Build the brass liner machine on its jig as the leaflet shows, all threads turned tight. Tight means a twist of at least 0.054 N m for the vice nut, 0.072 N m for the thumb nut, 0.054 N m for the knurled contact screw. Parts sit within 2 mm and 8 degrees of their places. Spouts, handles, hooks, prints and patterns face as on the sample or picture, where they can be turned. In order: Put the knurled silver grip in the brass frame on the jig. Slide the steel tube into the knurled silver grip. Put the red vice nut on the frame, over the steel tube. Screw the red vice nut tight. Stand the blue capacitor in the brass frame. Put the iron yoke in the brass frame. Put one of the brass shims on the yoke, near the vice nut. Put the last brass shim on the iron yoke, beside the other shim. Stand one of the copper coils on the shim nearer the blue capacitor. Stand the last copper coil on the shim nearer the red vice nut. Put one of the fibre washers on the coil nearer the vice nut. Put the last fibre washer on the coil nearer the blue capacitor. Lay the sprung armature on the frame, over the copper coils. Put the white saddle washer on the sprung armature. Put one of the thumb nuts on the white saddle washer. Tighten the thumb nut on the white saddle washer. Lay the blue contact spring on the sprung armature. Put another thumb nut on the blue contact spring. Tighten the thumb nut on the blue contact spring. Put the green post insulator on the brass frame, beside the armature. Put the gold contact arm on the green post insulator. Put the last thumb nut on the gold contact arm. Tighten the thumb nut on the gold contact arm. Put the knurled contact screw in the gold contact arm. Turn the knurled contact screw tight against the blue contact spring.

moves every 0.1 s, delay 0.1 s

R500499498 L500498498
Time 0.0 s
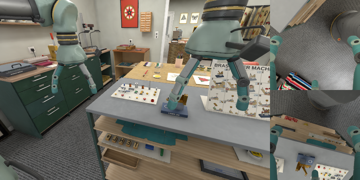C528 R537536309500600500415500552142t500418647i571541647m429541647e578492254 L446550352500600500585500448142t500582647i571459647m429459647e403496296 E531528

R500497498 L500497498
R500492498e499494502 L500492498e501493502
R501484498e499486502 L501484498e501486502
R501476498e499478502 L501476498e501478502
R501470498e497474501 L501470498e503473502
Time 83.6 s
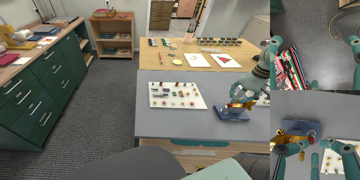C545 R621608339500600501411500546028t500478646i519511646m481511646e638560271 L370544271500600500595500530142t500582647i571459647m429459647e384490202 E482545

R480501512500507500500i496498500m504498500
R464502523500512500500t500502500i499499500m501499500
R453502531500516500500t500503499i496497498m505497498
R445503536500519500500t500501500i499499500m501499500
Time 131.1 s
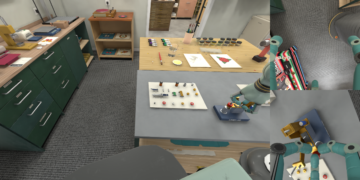C545 R632615336518597516414523456014t500485632i513508632m487507633e640545260 L370544271500600500595500530142t500582647i571459647m429459647e384490202 E482545

hold
R499487498t500499500i501500500m499501500e500501499
R496477499e500501500
R480474505499497501500e499503510
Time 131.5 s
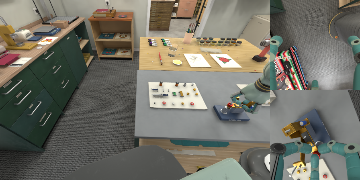C545 R632612336518597515414523456015t500484632i514508632m486508633e640545260 L370544271500600500595500530142t500582647i571459647m429459647e384490202 E482545

R462481513497495502500e496507529
R444495520495492503500
R436507523494491504500
R433516523494490505500
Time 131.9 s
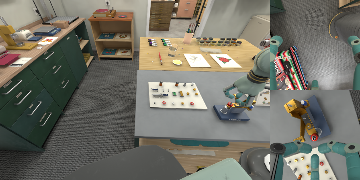C545 R616609342514598512417519448016t500484632i514508632m486508633e638549272 L370544271500600500595500530142t500582647i571459647m429459647e384490203 E482545

R434521523494490505500
R437525522494491505500
R438530521494491505500
R440533520495491505500
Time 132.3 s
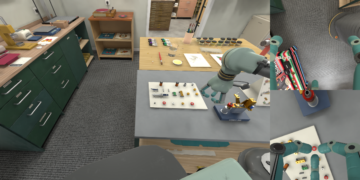C545 R596616349508599507422510439016t500484632i514508632m486508633e634556286 L370544271500600500595500530142t500582647i571459647m429459647e384490202 E482545

R442535520495491505500e470526547
R450534517496492505500e472525538
R460532514497493504500e476522529
R476528507
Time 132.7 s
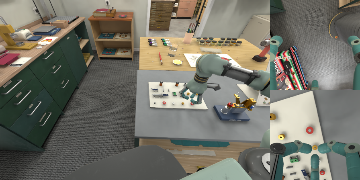C545 R577629356502600501428502431016t500484632i514508632m486508633e624565302 L370544271500600500595500530142t500582647i571459647m429459647e384490202 E482545

R490523502
R499513499
R501505499
hold
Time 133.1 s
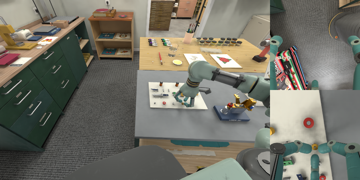C545 R573637357501600500430500429016t500484632i514508632m486508633e620570306 L370544271500600500595500530142t500582647i571459647m429459647e384490201 E482545

hold
hold
R499499499
R499499499
R499501499
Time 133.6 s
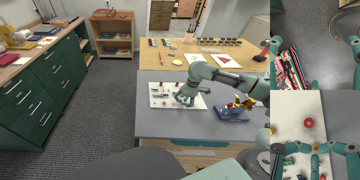C545 R573637357500600500430500429016t500484632i514508632m486508633e620571306 L370544271500600500595500530142t500582647i571459647m429459647e384490201 E482545

R500503499
R500505499
R500506499
R500505499
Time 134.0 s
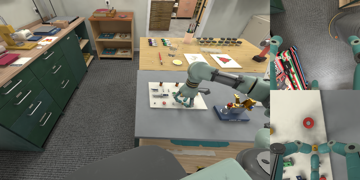C545 R572638357500600500430500429016t500484632i514508632m486508633e620571306 L370544271500600500595500530142t500582647i571459647m429459647e384490202 E482545

R500503499
hold
hold
hold
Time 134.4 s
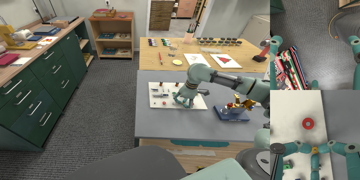C545 R572640358500600500430500429016t500484632i514508632m486508633e620572306 L370544271500600500595500530142t500582647i571459647m429459647e384490201 E482545

Rt500505500i496498500m505497500
hold
Rt500505500i496498500
R500499499500500501500t500499500i500501500
Rt500502498i497498497m503499497
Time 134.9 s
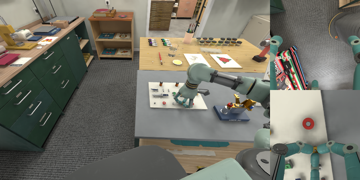C545 R572640358500600500430500429010t500487633i512507633m489506633e620572306 L370544271500600500595500530142t500582647i571459647m429459647e384490202 E482545

Rt500503497i495497496m505498496
hold
hold
R500488499
